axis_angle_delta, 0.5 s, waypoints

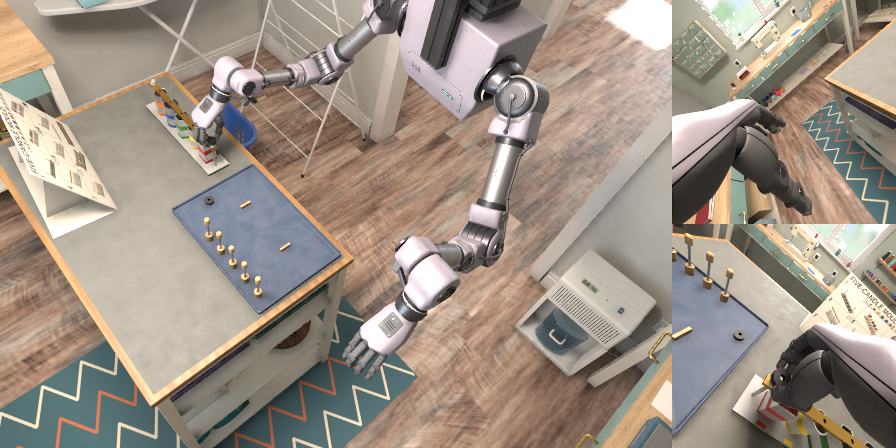R 535 -411 133, 0 0 -100, 99 15 0, 22, tips 14 29 124, 22 66 125, 5 66 125, -12 43 56, -28 40 51. L 592 425 292, 0 0 -100, -100 0 0, 96, tips 15 12 123, 26 -105 124, 5 -106 125, -16 -106 122, -40 -102 103. Base. Camera 958 645 1292, -40 -42 -82, -80 59 9

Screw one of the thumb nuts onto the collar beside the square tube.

right position: 0.1 0.1 -0.1; rotation: 0.00 0.00 -1.00 61.0; gripper: 0.8; thumb: 0.1 1.4 -0.4; index: -0.1 -0.7 -0.2; middle: 0.0 -0.8 -0.3; ring: 0.0 -0.1 0.0; little: 0.0 -0.1 0.1
left position: 0.0 0.0 0.0
base: 0.0 0.0 0.0
